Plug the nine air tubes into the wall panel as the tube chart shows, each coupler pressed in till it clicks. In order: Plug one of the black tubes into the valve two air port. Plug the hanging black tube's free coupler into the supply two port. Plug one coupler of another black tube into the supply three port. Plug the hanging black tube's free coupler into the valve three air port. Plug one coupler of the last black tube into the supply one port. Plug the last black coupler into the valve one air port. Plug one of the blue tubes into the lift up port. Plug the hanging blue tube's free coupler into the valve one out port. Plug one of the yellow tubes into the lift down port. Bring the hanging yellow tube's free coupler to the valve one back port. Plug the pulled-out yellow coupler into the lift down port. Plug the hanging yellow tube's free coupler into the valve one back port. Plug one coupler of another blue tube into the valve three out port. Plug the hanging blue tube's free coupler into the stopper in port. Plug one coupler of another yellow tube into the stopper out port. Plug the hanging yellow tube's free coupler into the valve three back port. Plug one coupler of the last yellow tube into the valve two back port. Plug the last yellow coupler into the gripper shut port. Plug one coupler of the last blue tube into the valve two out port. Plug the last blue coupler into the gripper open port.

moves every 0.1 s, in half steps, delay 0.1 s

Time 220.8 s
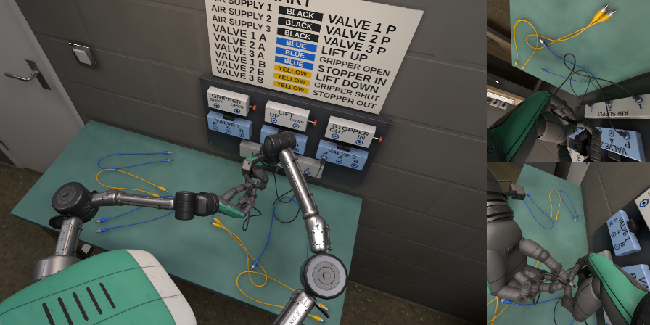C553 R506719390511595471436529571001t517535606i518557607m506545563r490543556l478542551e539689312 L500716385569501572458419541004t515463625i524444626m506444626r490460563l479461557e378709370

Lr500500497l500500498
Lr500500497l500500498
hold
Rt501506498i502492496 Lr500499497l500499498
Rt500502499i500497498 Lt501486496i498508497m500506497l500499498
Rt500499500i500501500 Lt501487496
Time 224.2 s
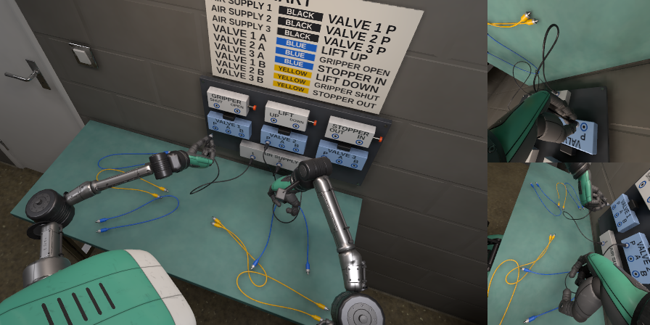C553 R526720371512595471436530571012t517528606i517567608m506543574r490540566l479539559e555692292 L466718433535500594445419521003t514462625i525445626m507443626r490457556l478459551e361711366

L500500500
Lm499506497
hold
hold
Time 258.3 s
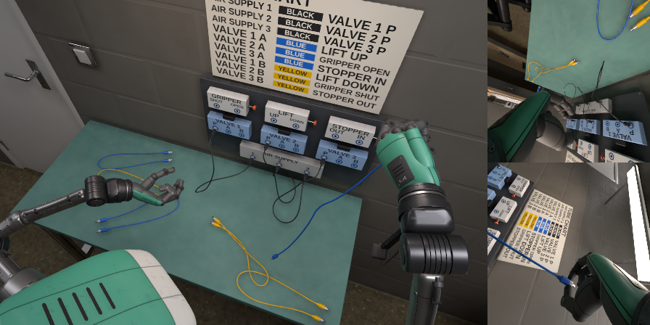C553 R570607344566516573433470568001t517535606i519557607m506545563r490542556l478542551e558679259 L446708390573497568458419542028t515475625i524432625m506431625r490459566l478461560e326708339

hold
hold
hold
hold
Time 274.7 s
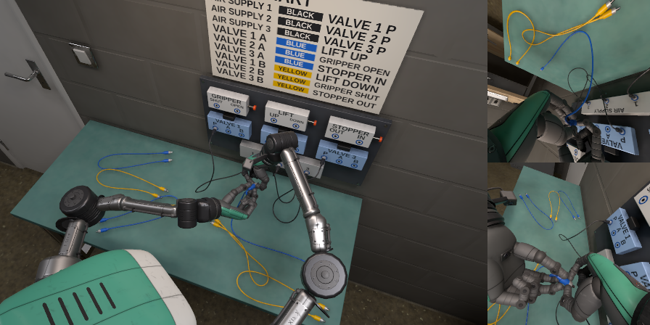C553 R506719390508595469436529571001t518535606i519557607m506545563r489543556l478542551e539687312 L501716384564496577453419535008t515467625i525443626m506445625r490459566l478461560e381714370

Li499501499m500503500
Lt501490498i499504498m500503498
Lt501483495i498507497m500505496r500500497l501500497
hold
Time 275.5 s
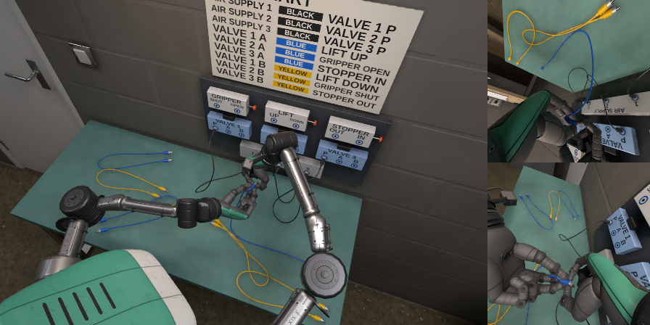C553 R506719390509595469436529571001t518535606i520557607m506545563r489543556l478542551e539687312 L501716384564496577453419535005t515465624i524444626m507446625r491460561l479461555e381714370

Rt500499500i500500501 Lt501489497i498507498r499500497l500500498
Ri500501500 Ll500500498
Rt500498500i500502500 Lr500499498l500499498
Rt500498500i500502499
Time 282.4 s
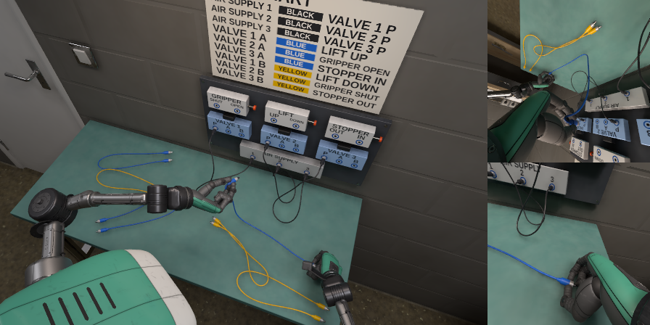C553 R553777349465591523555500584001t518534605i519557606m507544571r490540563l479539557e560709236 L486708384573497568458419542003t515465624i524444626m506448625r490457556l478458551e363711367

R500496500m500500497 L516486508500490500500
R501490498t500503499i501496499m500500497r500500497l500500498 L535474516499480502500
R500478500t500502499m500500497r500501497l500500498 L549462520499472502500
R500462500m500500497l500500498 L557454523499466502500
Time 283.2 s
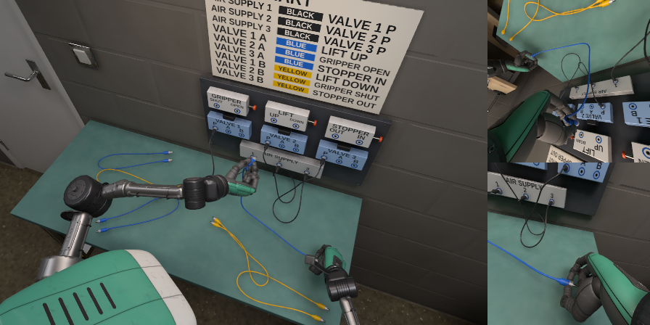C553 R553763349465591523554500584002t518534606i519557608m507545564r490541557l479540552e559708233 L502695393545500590447419526003t515465624i524444626m506448625r490457556l478458551e390700370

R477460524491468503500t500502499i500496498 L549478575500482500500
R476460525491464503500r499501499 L539492587
R475458524491464503500 L527500580
R475456524492464502500 L518500560
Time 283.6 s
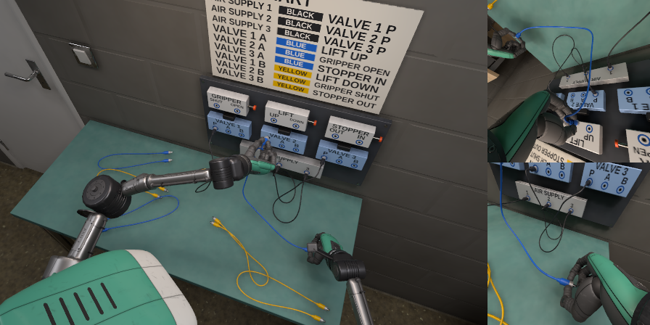C553 R548755353459591507532507595002t518534606i518557608m507545564r490542556l478541551e561708240 L512691409534500594445419520003t515464624i524444626m506448625r490457556l478458551e405696367

R475458524492464502500 L510500533
R475458524491464503500
R475458524491464503500
R475458524491464503500
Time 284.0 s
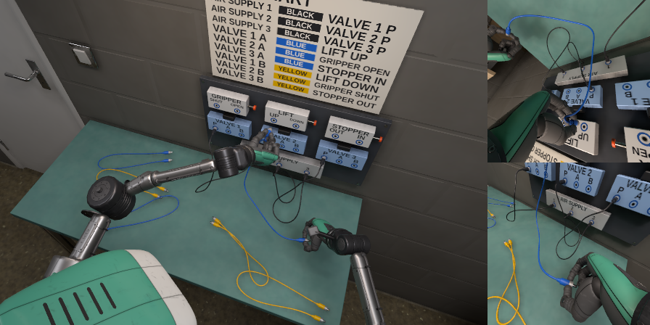C553 R542746358457590490506514599002t518534606i518557608m507545564r490543556l478541551e564707253 L514691415535500594445419520003t515464624i524444626m506448625r490457556l478458551e408696366

R475458524491464503500e498484568
R473458523492466502500
R475458524492466502500
R473460523491464503500t501502499
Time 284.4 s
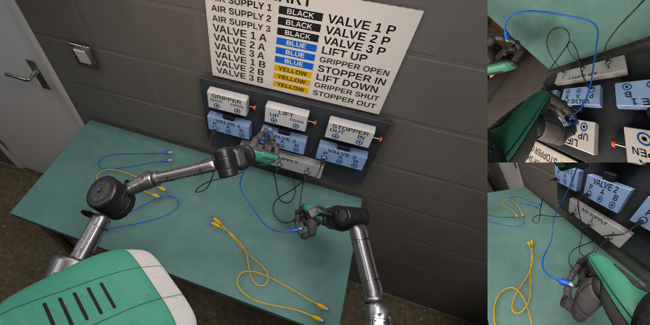C553 R537737363461588473480520596002t518534606i518557608m507545564r490543556l478541551e564705268 L514691415535500594444419520003t515464624i524444626m506448625r490457556l478458551e408696366

R473458523491464503500
R475458524492464502500
R473458523492464502500
R473460523490466501500
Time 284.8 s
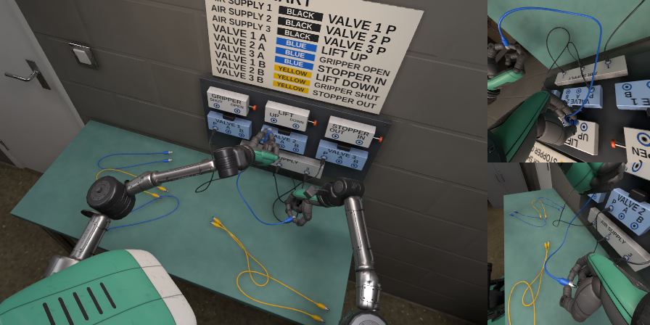C553 R532729367467585459458525587002t519534606i518557608m507545564r490543556l478541551e560702285 L514691415535500594444419520003t515464624i524444626m506448625r490457556l478458551e408696366

R475464520492470502500
R480472516493476503500
R486482510494484501500
R492490505497492501500
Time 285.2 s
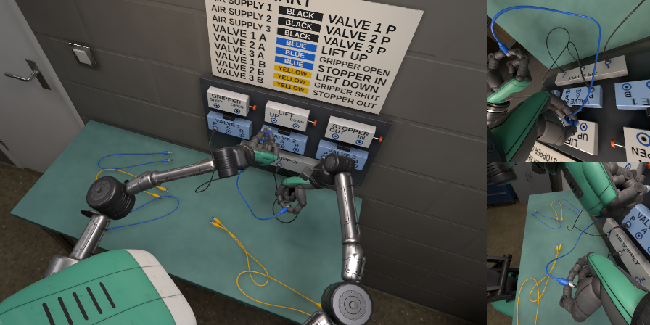C553 R527721371476581447438529573002t519534606i518557608m507545564r490543556l478541551e552698299 L514691415535500594444419520003t515464624i524444626m506448625r490457556l478458551e408696366

hold
R500498500
hold
hold
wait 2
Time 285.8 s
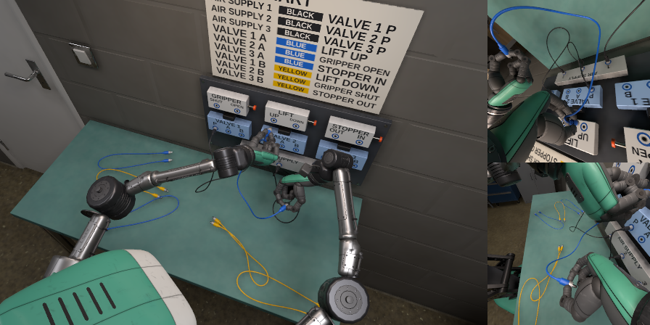C553 R527720371477581446436529571002t519534606i518557608m507545564r490543556l478541551e550697302 L514691415535500594444419520003t515464624i524444626m506448625r490457556l478458551e408696366

hold
L503500509508496498500t502483494i497511496m499507497
L505502518515492495500t502482494
L507504522518490495500m499507496
L509504520518490495500t502481494
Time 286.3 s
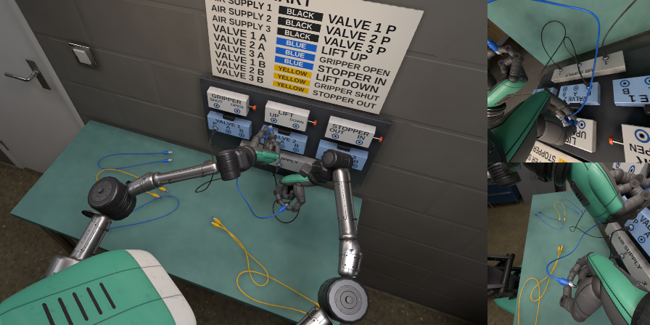C553 R527720371477581446436529571002t519534606i518557608m507545564r490543556l478541551e551697302 L515691418531492595442419513002t515464624i524444626m506449625r490457556l478458551e409696366

L507502514
L506500509504498498500
L506498509
L509500508
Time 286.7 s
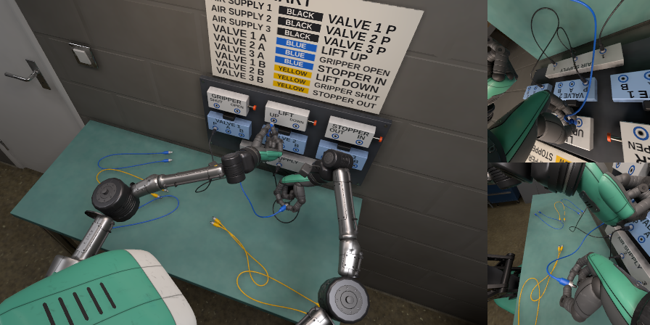C553 R527720371477581446436529571002t519534606i518557608m507545564r490543556l478541551e551697302 L516691421527486595440420505001t514463624i524444626m505450624r490457556l478458551e411697366

L506500509t503482493i497513495
L503500509
hold
hold
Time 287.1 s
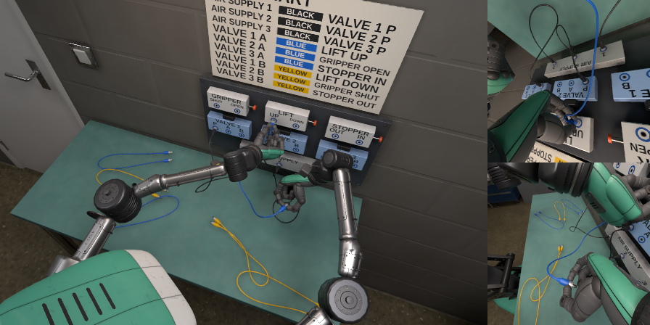C553 R527720371477581446436529571002t519534606i518557608m507545564r490543556l478541551e551697302 L517691422527486595440420505000t514462624i525444626m505450624r490457556l478458551e413698365

R500500500
Rt499502499i501496497
hold
hold
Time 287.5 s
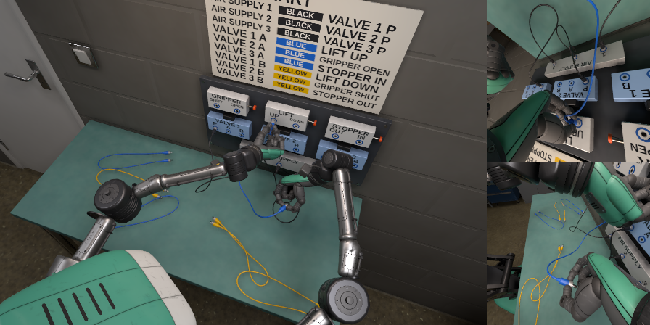C553 R527720371477581446436529571002t518534606i519557607m507545564r490543556l478541551e551697301 L517691422527486595440420505000t514462624i525444626m505450624r490457556l478458551e413698365

hold
L499500502t502485494i497511496m500504498l500500501
L497500501499500502500t502493497i498504498m501498500r500502503l501501503
L497498498493504503500t501503500i500495500m501491501r500503507l501502506
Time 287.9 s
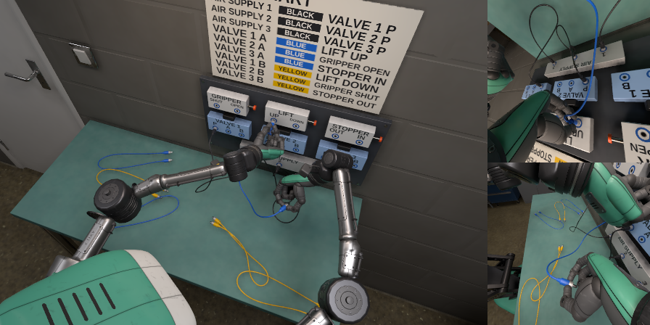C553 R527720371477581446436529571002t518534606i519557607m507545564r490543556l478541551e551697301 L517691422527486595440420505001t514463624i525444626m505450624r490457556l478458551e413698365

L493494496485508505500t501506500i500495499m501489501r500502509l501502507
L493494493481510507500t500507501i499495499m501489502
L492494495482510505500i499497499l500501503
L493496496491508503500t500501500i499499499m500498500
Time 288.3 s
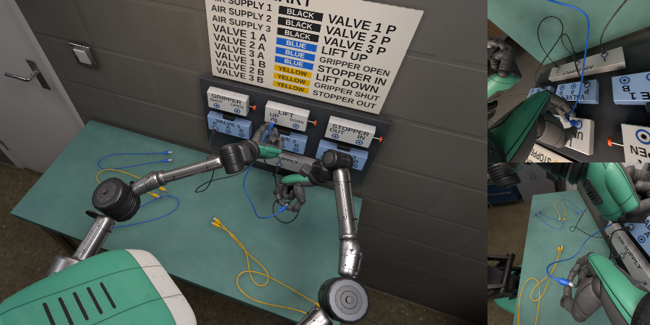C553 R527720371477581446436529571002t518534606i519557607m507545564r490543556l478541551e551697302 L516691422532495595443419515014t515468624i525439626m506439625r490460565l479460558e412696365

Li500501500m500501500
L501498498
hold
hold
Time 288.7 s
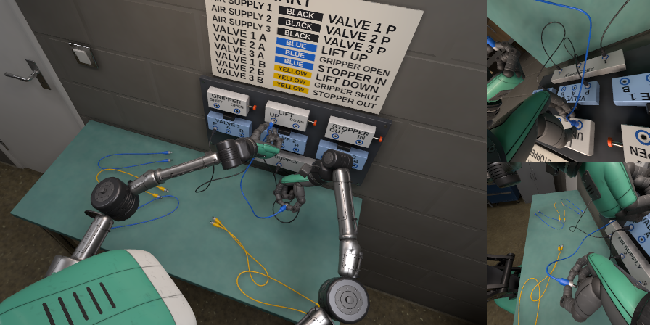C553 R527720371477581446436529571002t518534606i519557607m507545564r490543556l478541551e551697301 L516691421535500593445419520016t515469624i524438625m507438625r490460566l479461559e411696365

hold
Lt500497500i500504500m500504500
Lt500496500i500505500m500505500
L500500500t500496500i500505500m500506500
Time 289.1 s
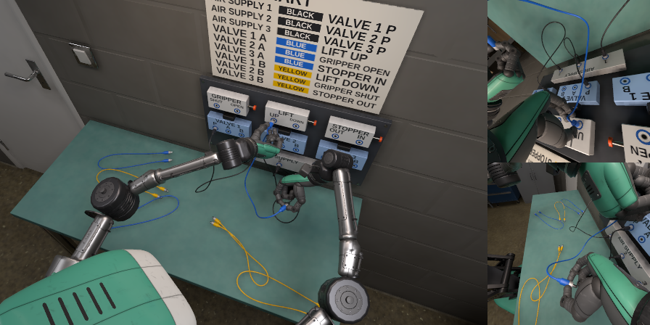C553 R527720371477581446436529571002t518534606i519557607m507545564r490543556l478541551e551697301 L516691421535500594445419520012t515467624i524440626m507440626r490460566l479461559e411696365

Lt500496500i500506500m500506500
Lt500501500i500506500m500506500
Li499507500m500506500
Li499502499m500506499
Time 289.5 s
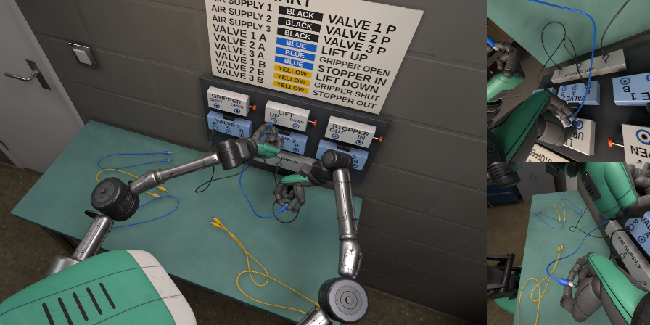C553 R527720371477581446436529571002t518534606i519557607m507545564r490543556l478541551e551697301 L516691421535499594445419520005t515467625i525445626m507448626r490460566l479461559e411696365

Lt501496499i499503499m500501499
L499500502t501489498i499505498m499502498r500500499l500500499
L501500506r500500497l501499498
L502500508t501490498l501500497
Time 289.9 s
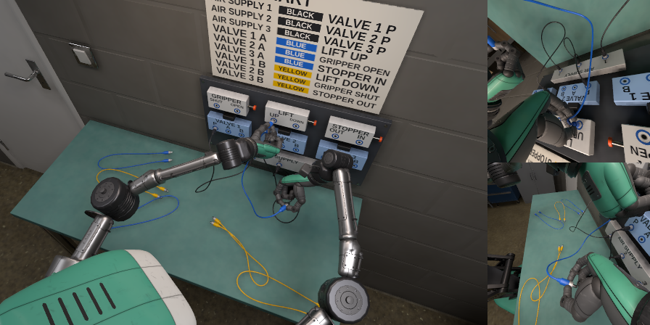C553 R527720371477581446436529571002t518534606i519557607m507545564r490543556l478541551e551697301 L516691421535499594445419520002t514466625i524447626m506451624r490460565l478461559e411696365

L504500512i498506498r500500497l501500497
L505502515m500502500l500500498
L506504520497498501500r500499498
L505506522t503491498l500499499
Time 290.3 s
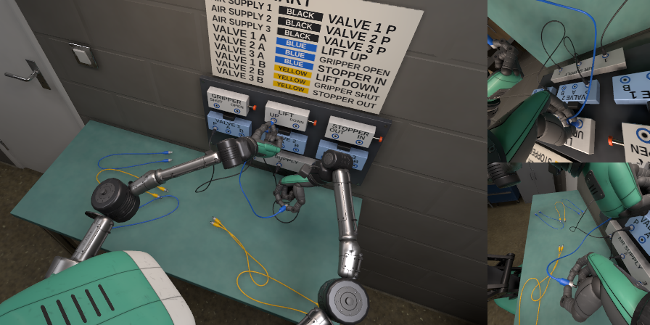C553 R526720370477581446436529571002t518534606i519557607m507545564r490543556l478541551e551697301 L516690422536499593445419520001t513466625i524448626m506453624r490460562l479461556e412696365

L505506522
L503508521500500500500
hold
hold
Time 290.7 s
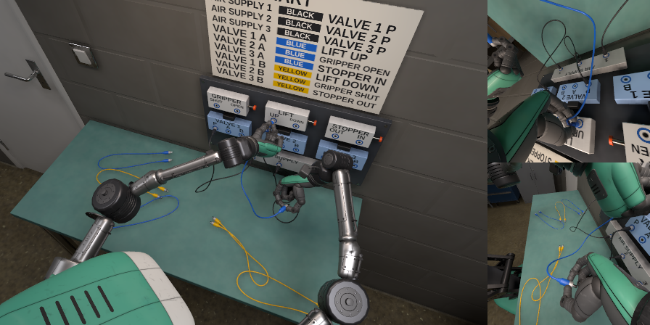C553 R526720370477581446436529571002t518534606i519557607m507545564r490543556l478541551e551697301 L517690422535499594445419520001t512467625i524448626m506453624r490459561l479460555e413696365

L503506521
L502506518
L500506512
L497506505e492494502
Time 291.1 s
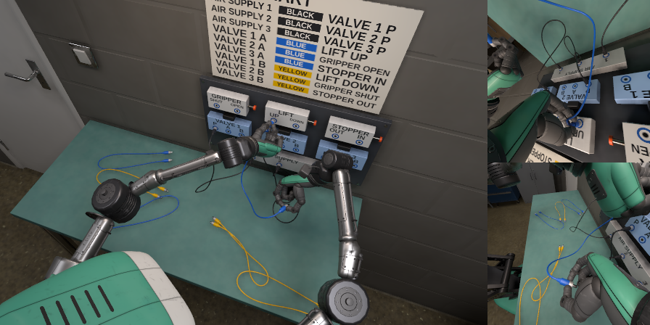C553 R526720370477581446436529571002t518534606i519557607m507545564r490543556l478541551e551698301 L517690422535499594445419520001t512466625i524448626m506453624r490459561l479460555e413696365

hold
hold
hold
hold
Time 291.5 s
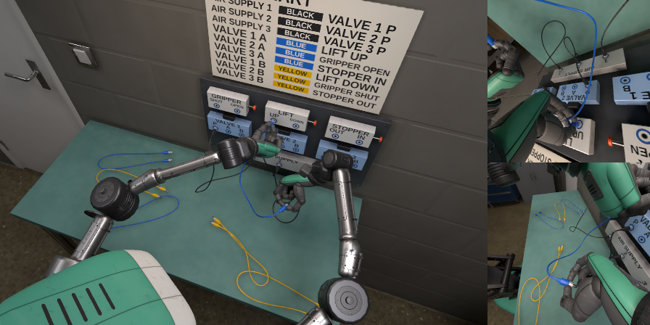C553 R527720371477581446436529571002t518534606i519557607m507545564r490543556l478541551e551697302 L516690422535499594445419520001t512466625i524448626m506453624r490459561l479460555e412695365

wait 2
L502506504
L504510501
L506510506
L506506513
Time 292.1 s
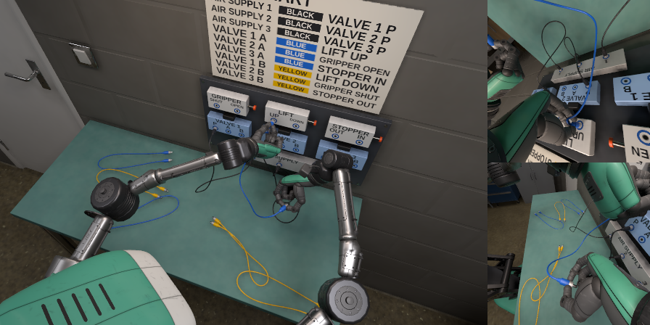C553 R527720371477581446436529571002t518534606i519557607m507545564r490543556l478541551e551697301 L517691421535500594445419520001t512466625i524448626m506453624r490459561l479460555e412695365

L506504520
L506504523
hold
L502506518
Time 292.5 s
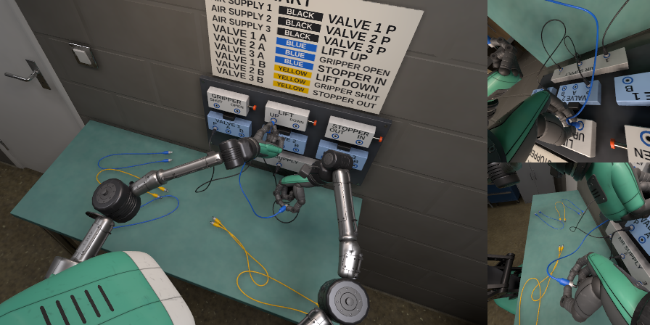C553 R526720370477581446436529571002t518534606i519557607m507545564r490543556l478541551e551697301 L518691422535499594445419520000t512466625i524448626m506453624r490459561l479460555e413695364

hold
hold
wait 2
L499504509
L495504504
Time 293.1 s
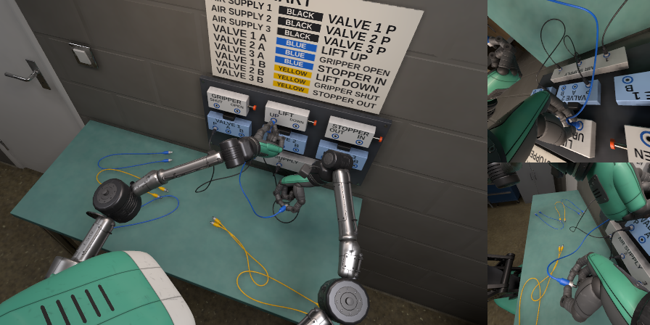C553 R526720370477581446436529571002t518534606i519557607m507545564r490543556l478541551e551697301 L518691423535499594445419520001t512466625i524448626m506453624r490459561l479460555e413695364

L497504501
L497502498
hold
Lt503491497i499506498m500501499r500500499
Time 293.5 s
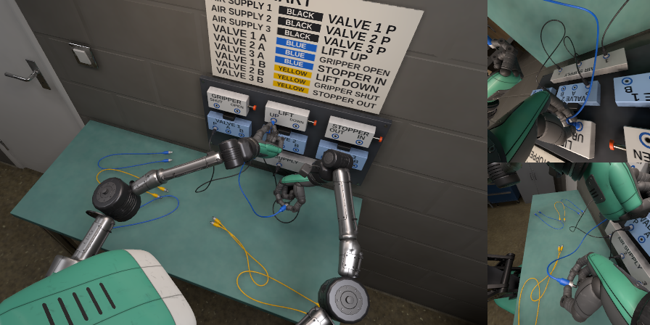C553 R527720371477581446436529571002t518534606i519557607m507545564r490543556l478541551e551697302 L517692422535500594445419520000t512465625i524448626m506453624r490459561l479460555e412696365

Ll500500499
Rt501502499 Lt503491497m500502499r500499498
Lt503490497i498506498l500499498
Lt503489497r500499498
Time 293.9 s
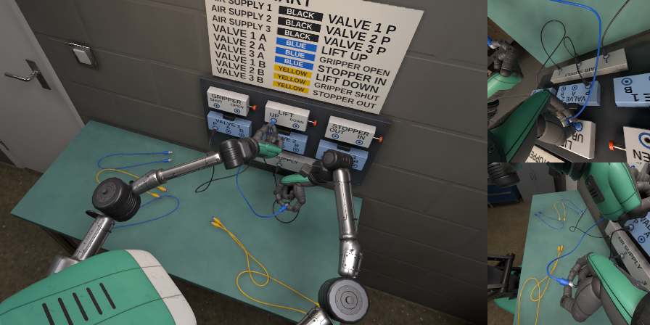C553 R527720371477581446436529571002t518534606i519557607m507545564r490543556l478541551e551697301 L517692422535500594445419520000t513464624i524449626m506453624r490459560l478460554e412696365

hold
Lm500502499r499499498l500499498
Lt503490497i499505498
Lt503495498i500500499m500496500r500500501l501501501
Lt502504500i501490501m500488501l501502503
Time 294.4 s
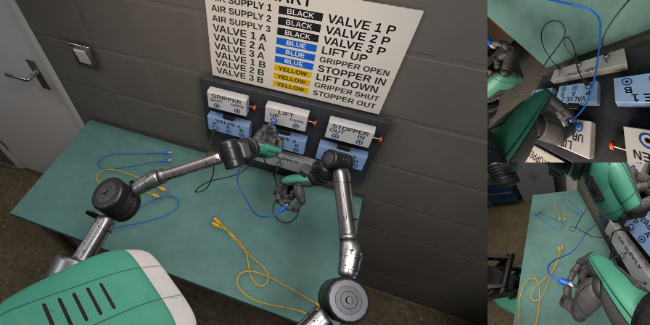C553 R527720371477581446436529571002t519534606i519557607m507545564r490543556l478541551e551697301 L517692422535500594445419521000t513464624i524450626m506453624r490457557l478458551e412696365

Lt502510500i500485500m501484501r500501505l500502504
Lt502511500i500485500m500483501r500502507l500501503
Lt501509500i499490499
Lt500503500r500502503l500500502
